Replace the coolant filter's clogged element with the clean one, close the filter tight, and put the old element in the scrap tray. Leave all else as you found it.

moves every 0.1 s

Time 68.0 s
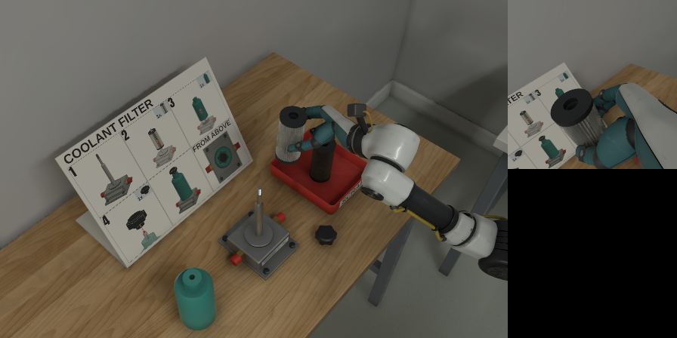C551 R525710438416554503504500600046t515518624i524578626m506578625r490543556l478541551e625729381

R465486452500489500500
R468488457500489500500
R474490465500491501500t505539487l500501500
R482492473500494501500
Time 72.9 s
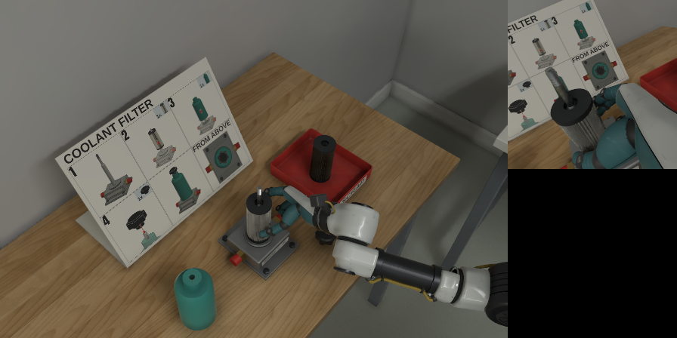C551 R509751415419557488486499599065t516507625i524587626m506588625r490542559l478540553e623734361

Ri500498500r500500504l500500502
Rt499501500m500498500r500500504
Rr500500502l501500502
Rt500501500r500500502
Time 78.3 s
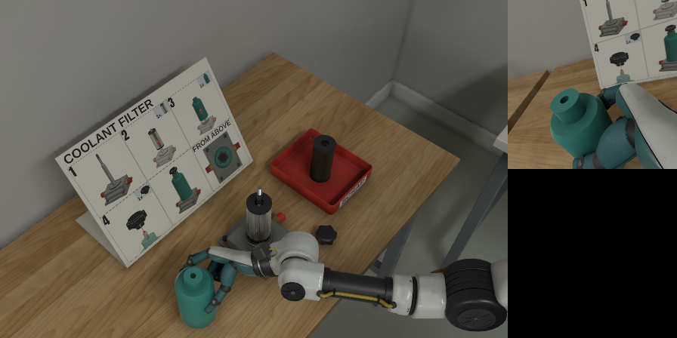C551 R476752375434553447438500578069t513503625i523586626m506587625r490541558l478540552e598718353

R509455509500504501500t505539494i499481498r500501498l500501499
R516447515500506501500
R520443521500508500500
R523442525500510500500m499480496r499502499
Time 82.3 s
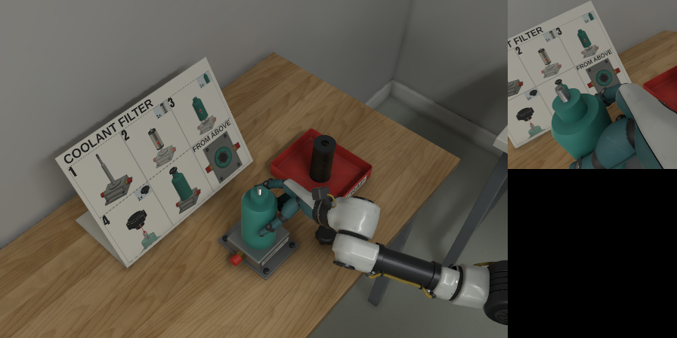C551 R508745416417554489486499599085t515496625i524596626m506597625r490541562l478539557e622734361

Rr500500502l500500502
Rr500500502
Rr500500502
Rl501500501
R506496500t500496500i500505500m500504500r500499501
R516492501
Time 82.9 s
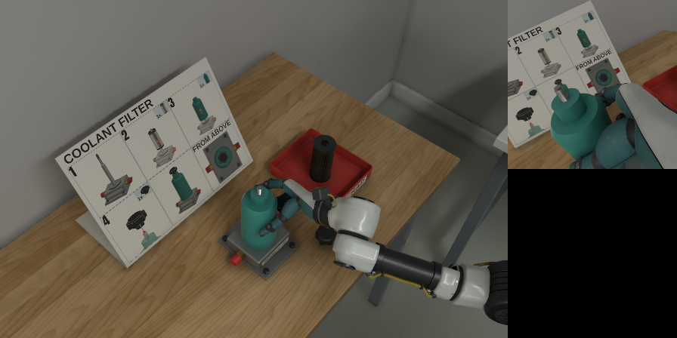C551 R509745416417554489486499599088t515495625i524598626m506598626r490541565l479539559e623734361

R527489503
R534488504500500499500
R534491504500501495500t500511500i500490500m500489500
R529497502501502488500
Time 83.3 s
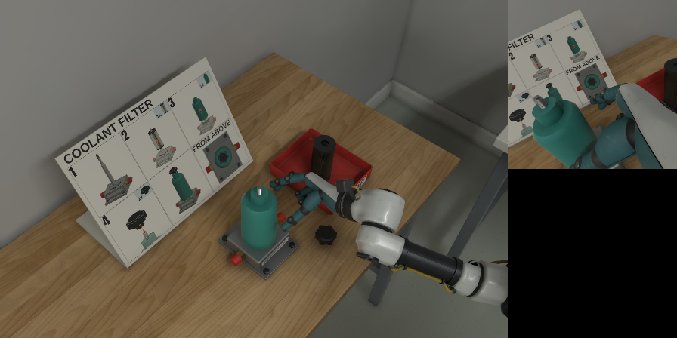C551 R520742418417555489486499599092t515493625i524600626m506600626r490540566l479539560e633737363

R524504500502502482500t500509499i500491499m500489500
R522510499502503476500t500509499i500491499
R521513498502504472500t500504500i500497500m500495500
R520514498502505471500t500504500i500496500m500496500
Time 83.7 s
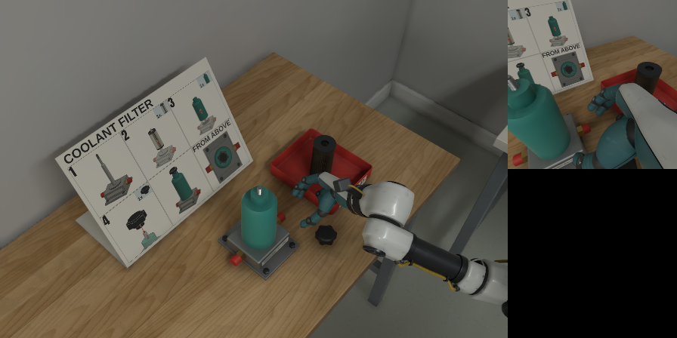C551 R532746419439579494491501600063t515508624i524586625m506586626r490540566l479539560e631737362

R519516499502504470500t500508500i500496500m500496499l500500499
R518517499502504470500t500502500i500498500m500499500l500499500
R517515498502504471500l501500500
R515514498502504474500
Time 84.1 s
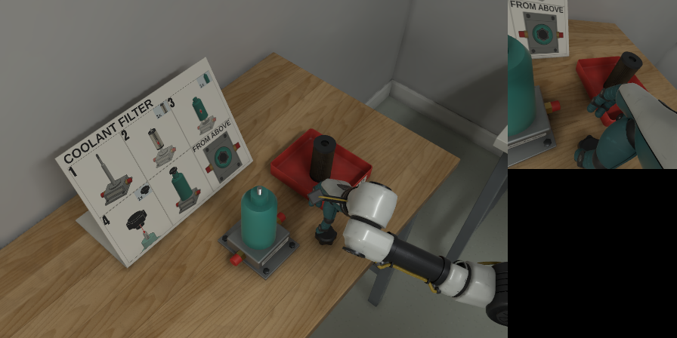C551 R541754419476597498497501600057t515512624i524583626m506584625r490540566l479539559e622733360

R512511498502503479500
R510508499502502484500
R506504499501502490500
hold
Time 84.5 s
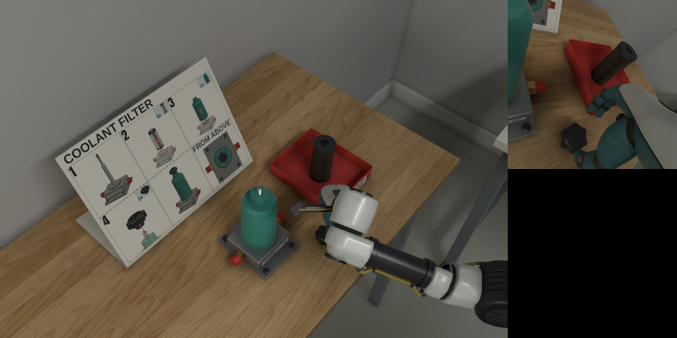C551 R546759418499600500501500600058t515511624i524584626m506584626r490540566l479539559e617731360

hold
hold
R501506498
R501514498500501500500t500503500i500496500m500496500
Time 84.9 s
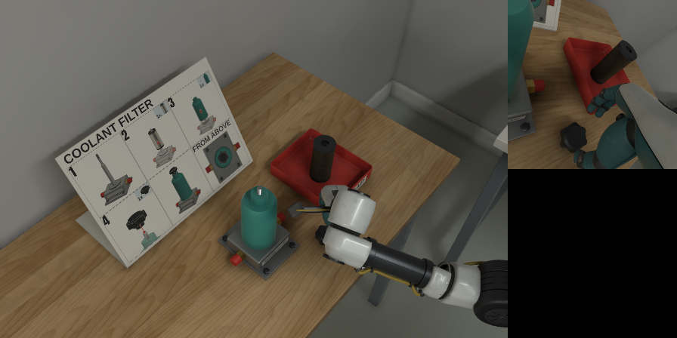C551 R546759418500600500501500600058t515511624i524584626m506584626r490540566l479539559e616731360

R502521498t500509500m500495499l500500499
R501522499t500503500m500497500l500500501
R502521499t501511499i499494500m500494499r500500499l500500499
R501515499t500497500i500500499m500500501r500500501l500500501
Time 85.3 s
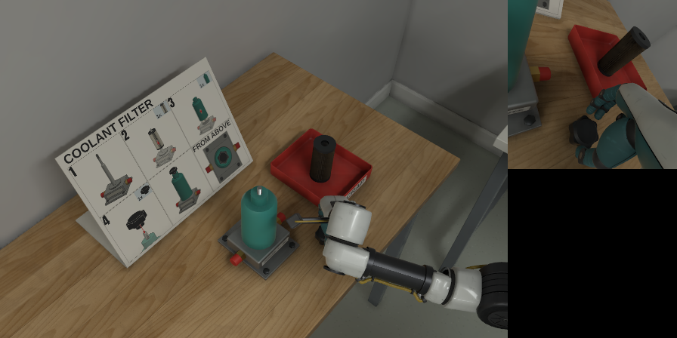C551 R546769418501600500502500600046t515518624i524578626m506578625r490540566l479539559e618732359

R501507499i500501500m500501500
Ri500503500r500500501
Ri500501500m500501500
Rt500507500i500494500m500494500
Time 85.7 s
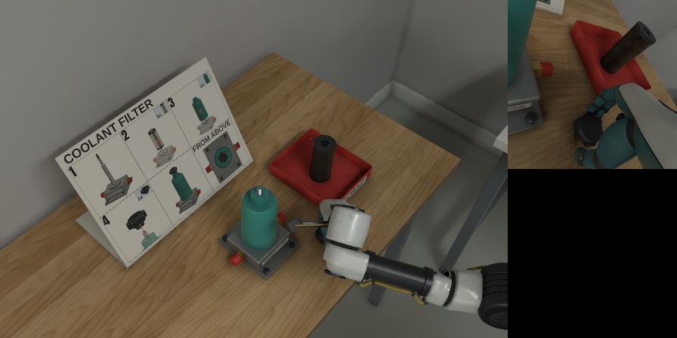C551 R547771418500600500502500600050t515514624i524580625m506579625r490540566l479539560e619732359

Rt500504500i500498500m500498500l500500499
Rt501517497i499493499m500493498r500500498l500500498
Rt500504500i500495500m500495500r500500499l501500500
Rt500502500i500498500m500498500
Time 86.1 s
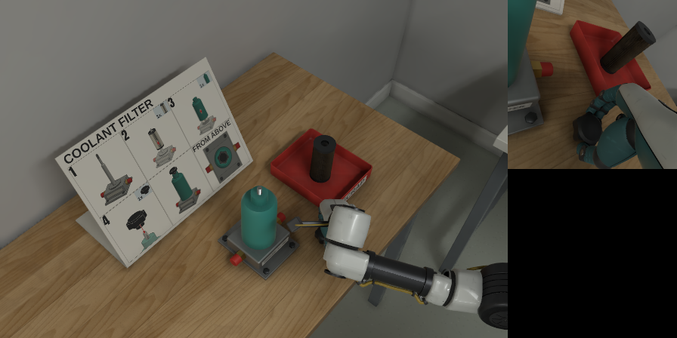C551 R547771418500600500502500600040t515519624i524575625m506575625r490540565l479539559e619732359

Rt501517497i499491499m500492498r500501499l500500499
Rt503533490i499485497m500486495r500500497l500500497
Rt504538486i498481496m499483494r500500497
Ri498481495r500500497l501501497
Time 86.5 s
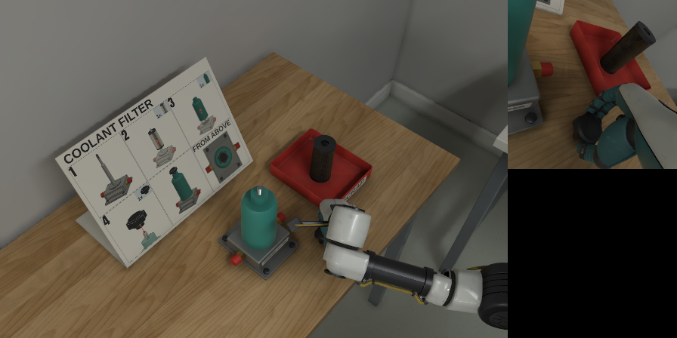C551 R547771418500600500502500600037t516523624i524575626m506574625r490540563l479539557e619732359

Rt503538485i498478494m499480493r500500497
Rt503537486m500480493l501501498
Rr500501497l500500498
hold
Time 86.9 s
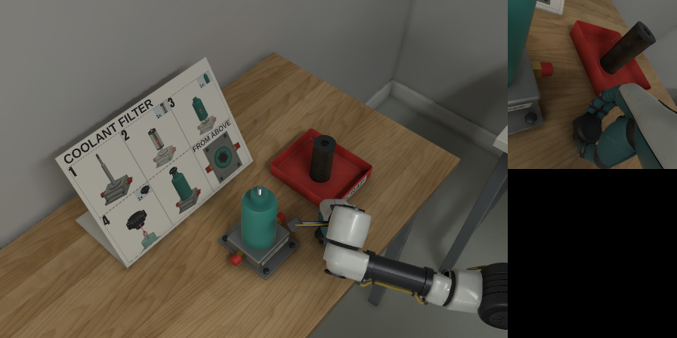C551 R547771418500600500502500600037t515522624i524575625m506573625r490541559l479540554e619732359

Rt503536487i498480495m500482494r500501497l500500498
R500493498t503534488i498481495m500483494l500501498
R500482497t503533489m500483495r500501498
R497472493500495501500t503532489i497482496m500484495l500501499
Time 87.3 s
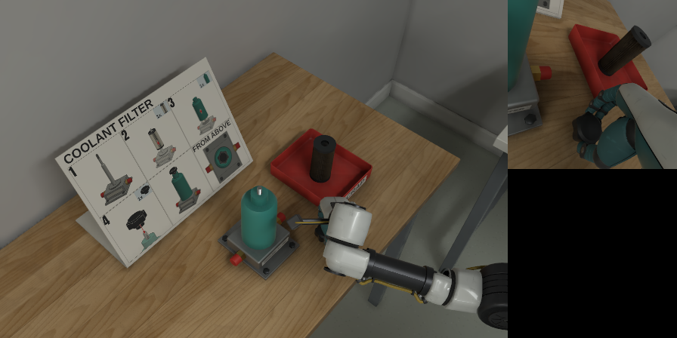C551 R546767418500600500502500600037t515522624i524574625m506574625r490542557l478541552e618732359

R493466486500487500500r500501499
R490463479500480500500
R486460475500475500500t503531490r499501499
R484460475500472500500
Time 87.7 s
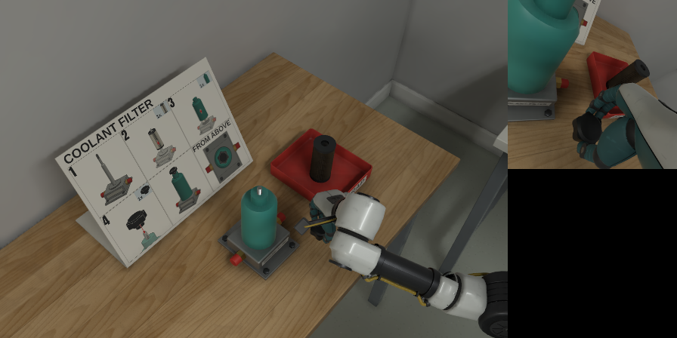C551 R541752409500600500472500596037t515522624i524575625m507574625r490543556l478542551e617732354

R483461477500471500500
R483463481500471500500
R483465484500471500500
R482466488500470500500
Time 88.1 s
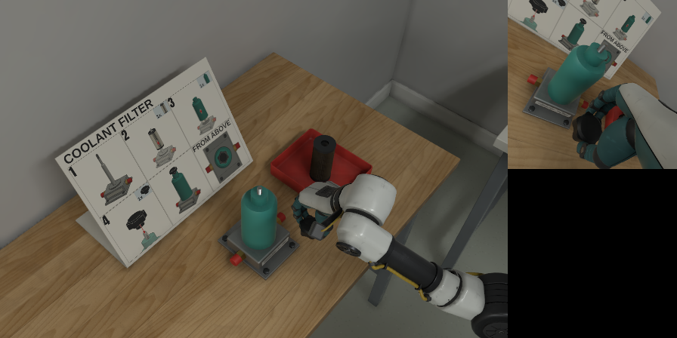C551 R534739403500600500439500579037t515522624i524575625m507574625r490543556l478542551e612729352

R482469492500470500500
R482471495500470500500
R482473498500470501500
R482475501500471500500
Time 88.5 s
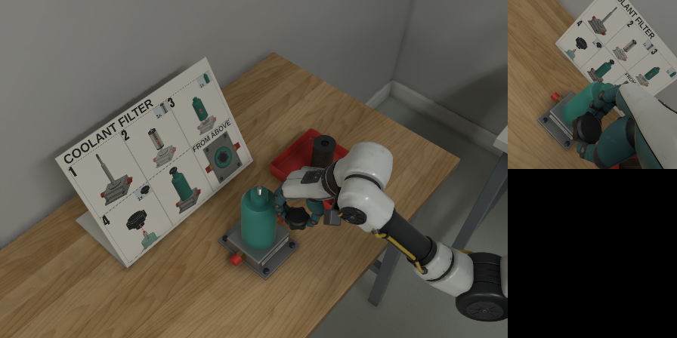C551 R526727401500600501409500542037t515522624i524575625m507574625r490543556l478542551e606724360

R482477504500471500500
R481479507500471500500
R481481510499471500500
R481483513499471500500
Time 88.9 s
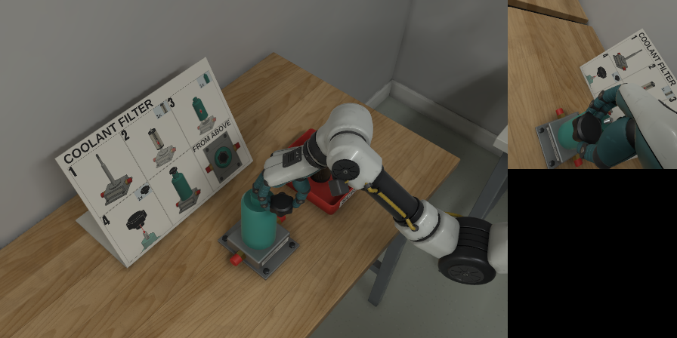C551 R517719405501600501400501501037t515522624i524575625m507574625r490543556l478542551e600715373

R481484516499470501500
R481486518500472501500
R483489518500475501500
R487492515500480500500
